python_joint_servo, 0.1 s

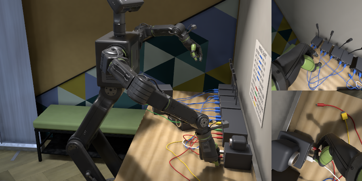R joints 81 55 -115 85 -104 38 -38, 548 -311 32, 40 64 -66, 6 -73 -68, 0, tips 17 35 106, 19 54 109, 6 45 62, -10 43 56, -22 42 50. L joints 88 96 -77 126 -107 70 -81, 417 390 292, 29 -47 -83, -60 -77 23, 13, tips 15 -27 124, 15 -67 125, 7 -43 74, -10 -40 66, -21 -39 60. Torso joints 463. Base. Camera 455 -1557 794, -21 91 -35, 98 22 0
right.servo_j([1.416, 0.968, -2.004, 1.488, -1.824, 0.666, -0.662])
right.gripper.move(0.000)
right.move_thumb(0.017, 0.035, 0.106)
right.move_index(0.019, 0.054, 0.109)
right.move_middle(0.006, 0.045, 0.062)
right.move_ring(-0.010, 0.043, 0.056)
right.move_little(-0.022, 0.042, 0.050)
left.servo_j([1.535, 1.673, -1.351, 2.197, -1.872, 1.218, -1.414])
left.gripper.move(0.013)
left.move_thumb(0.015, -0.027, 0.124)
left.move_index(0.015, -0.067, 0.125)
left.move_middle(0.007, -0.043, 0.074)
left.move_ring(-0.010, -0.040, 0.066)
left.move_little(-0.021, -0.039, 0.060)
torso.move(0.463)
base.move(0.000, 0.000, 0.000)

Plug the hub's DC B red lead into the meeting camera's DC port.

right.servo_j([1.415, 0.959, -2.000, 1.472, -1.810, 0.666, -0.674])
right.move_thumb(0.022, 0.063, 0.083)
right.move_index(0.026, 0.026, 0.084)
right.move_ring(-0.010, 0.043, 0.055)
left.servo_j([1.535, 1.670, -1.351, 2.195, -1.872, 1.219, -1.413])
left.move_thumb(0.015, -0.026, 0.124)
left.move_index(0.014, -0.067, 0.125)
left.move_middle(0.006, -0.044, 0.074)
base.move(0.000, 0.000, 0.001)
